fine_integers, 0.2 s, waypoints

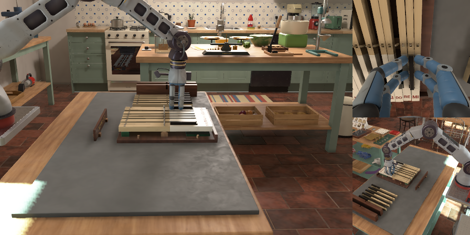R 917 205 894, -3 0 -100, 0 100 0, 11, tips 18 -13 147, 18 14 146, -18 14 146, -18 -13 146. Base. Camera 866 -1159 1286, 4 95 -31, 100 -4 1
91734,20463,89433,-26,-31088,-20,1142,1820,-1348,14686,1842,1394,14646,-1842,1381,14620,-1842,-1283,14641,0,0,0

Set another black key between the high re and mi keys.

91733,20460,89417,-27,-31082,-18,1573,1819,-1606,14680,1842,1701,14689,-1842,1603,14612,-1842,-1589,14650,0,12,-3
